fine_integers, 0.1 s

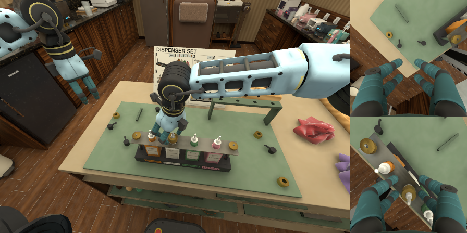R 394 66 165, 10 11 -99, 78 -63 0, 40, tips 18 -28 131, 19 28 131, -19 28 131, -19 -29 131. L 446 347 259, 0 0 -100, -65 -76 0, 23, tips 19 19 131, 19 -20 131, -19 -20 131, -19 20 131. Base. Camera 132 12 548, 66 9 -74, 13 -99 0
39371,6632,16495,-27711,-13309,-2086,3999,1848,-2815,13133,1857,2804,13118,-1857,2838,13077,-1857,-2877,13087,44580,34678,25883,-29475,10786,67,2274,1859,1926,13126,1857,-1968,13103,-1857,-1956,13096,-1857,1961,13090,0,0,0

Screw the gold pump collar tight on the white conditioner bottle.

38453,7063,16531,-22298,-20531,-1712,4032,1849,-2828,13136,1857,2828,13123,-1857,2872,13073,-1857,-2934,13096,44572,34688,25874,-29469,10782,75,2272,1859,1922,13157,1857,-1974,13098,-1857,-2011,13109,-1857,1936,13083,3,2,4
